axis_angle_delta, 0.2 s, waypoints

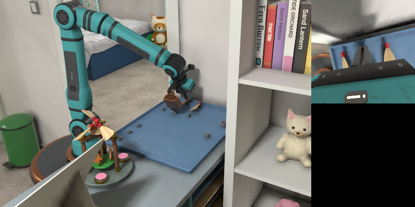R 580 202 827, 3 49 -87, 100 -7 0, 7. Camera 1266 -1148 1494, -49 76 -42, 85 52 -6

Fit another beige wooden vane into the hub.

position: -0.1 -1.8 3.9; rotation: 0.00 0.01 1.00 5.5; gripper: 0.0
